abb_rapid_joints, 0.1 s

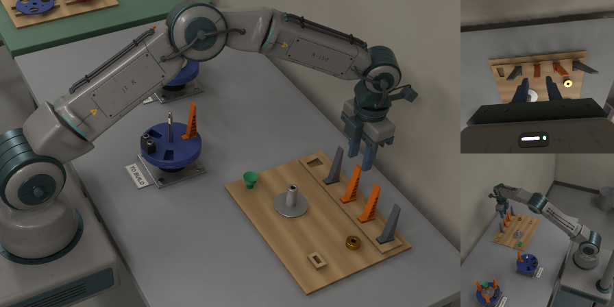R joints -2 54 -30 63 26 69 -27, 699 -143 132, 0 0 -100, 0 -100 0, 36. Torso joints 552. Base. Camera -85 -939 1113, 38 64 -67, 88 -48 4
MoveAbsJ [-2.1,54.1,-30.1,62.9,25.9,69.0,-26.6], vmax, fine, tool0;
g_MoveTo 35.7;
Set_torso [552.4];
Set_base [0.0,0.0,0.0];

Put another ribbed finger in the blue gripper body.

MoveAbsJ [-2.1,55.3,-29.5,63.8,26.2,66.9,-26.8], vmax, fine, tool0;
Set_base [0.2,0.0,0.0];
